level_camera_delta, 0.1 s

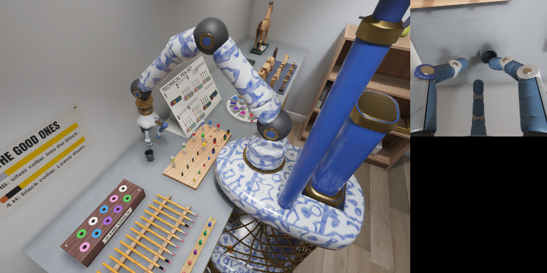R -224 693 686, 0 100 0, -88 0 -47, 37, tips 0 -26 146, 23 13 147, -23 13 147. Base. Camera 822, 1 70 71, 100 -2 0

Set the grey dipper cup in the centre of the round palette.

R477522488500502501499t500500500i500500500m500500500 B500500500
